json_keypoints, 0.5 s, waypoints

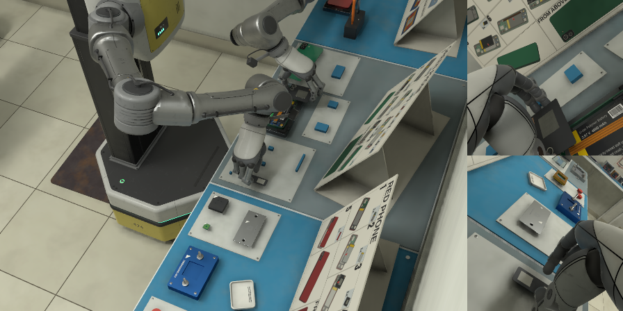R 589 -376 24, 0 -4 -100, -2 -100 4, 10, tips 17 32 122, 18 69 124, 7 47 80, -11 44 71. L 601 -68 48, 2 9 -100, -100 -1 -2, 67, tips 12 -9 134, 26 -91 135, 7 -92 135, -10 -43 69. Camera 1024 -1226 1292, -31 55 -78, 91 42 -7
{"right": {"points": [588.9, -371.1, 144.0, 589.2, -361.1, 23.5, 588.6, -390.7, 24.6], "thumb": [16.6, 32.0, 122.4], "index": [18.3, 69.2, 123.8], "middle": [6.8, 46.7, 79.9], "ring": [-11.0, 43.5, 71.3]}, "left": {"points": [598.7, -78.4, 167.9, 557.9, -67.8, 47.4, 644.6, -67.3, 49.3], "thumb": [11.7, -8.6, 133.9], "index": [25.8, -90.8, 135.4], "middle": [6.9, -92.1, 135.3], "ring": [-10.4, -43.4, 69.2]}}

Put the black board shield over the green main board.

{"right": {"points": [588.9, -371.2, 144.1, 589.2, -361.4, 23.6, 588.6, -390.7, 24.8], "thumb": [16.7, 32.1, 122.7], "index": [18.2, 69.1, 124.0], "middle": [6.6, 47.0, 80.4], "ring": [-10.9, 43.4, 71.7]}, "left": {"points": [566.9, -77.3, 162.0, 526.4, -62.8, 42.5, 610.0, -61.7, 43.5], "thumb": [11.6, -10.9, 133.9], "index": [25.8, -89.5, 135.4], "middle": [6.9, -91.0, 135.2], "ring": [-10.4, -43.4, 69.6]}}
